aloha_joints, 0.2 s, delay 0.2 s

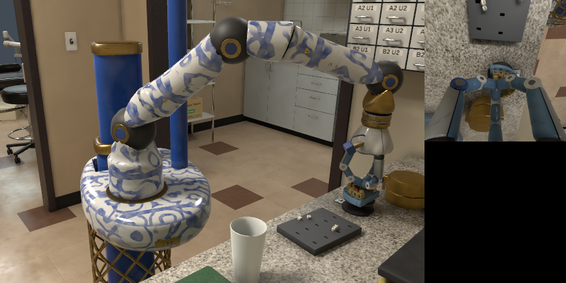R joints -44 43 24 69 -14 72 -102, 353 476 78, -5 0 -100, -98 21 5, 0, tips 0 -7 134, 7 4 134, -6 4 134. Torso joints 518. Base. Camera 995 -148 463, -88 34 -32, 35 94 1
[-0.764, 0.752, 0.417, 1.206, -0.248, 1.258, -1.773, 0.00, 0.000, -0.007, 0.134, 0.007, 0.004, 0.134, -0.006, 0.004, 0.134, 0.518, 0.000, 0.000, 0.000]

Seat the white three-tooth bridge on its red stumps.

[-0.730, 0.735, 0.441, 1.224, -0.220, 1.240, -1.803, 0.00, 0.000, -0.004, 0.131, 0.003, 0.002, 0.131, -0.002, 0.002, 0.131, 0.518, 0.000, 0.000, 0.000]
